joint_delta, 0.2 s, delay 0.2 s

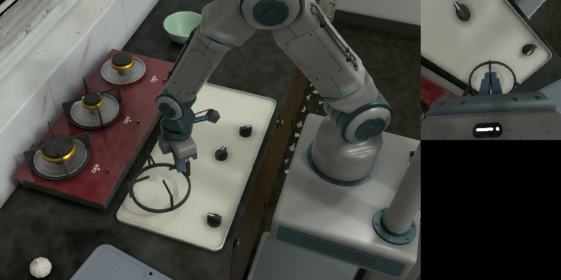R joints -35 31 -22 128 26 25 -53, 430 112 109, 0 0 -100, -72 70 0, 3. Torso joints 596. Camera 100 828 1067, 22 -64 -74, -94 -34 1

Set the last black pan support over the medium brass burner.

R588439456479437578433497
